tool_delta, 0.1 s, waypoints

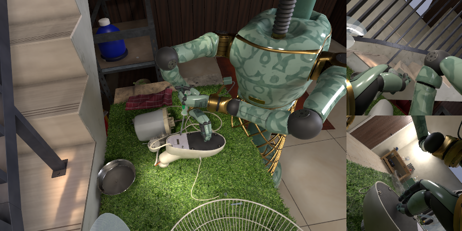R 63 640 508, 7 86 -50, 41 -48 -78, 5, tips 13 32 103, 18 50 105, 4 50 105. L -25 443 576, -59 -7 81, 80 7 59, 0, tips 30 -57 88, 15 -31 53, 4 -31 50. Camera 740, -7 71 71, 100 10 0

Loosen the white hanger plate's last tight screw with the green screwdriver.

R500496505501500499524t499476503i500499500m500499500 L498518493460497500500t498496497i501496497m500497497
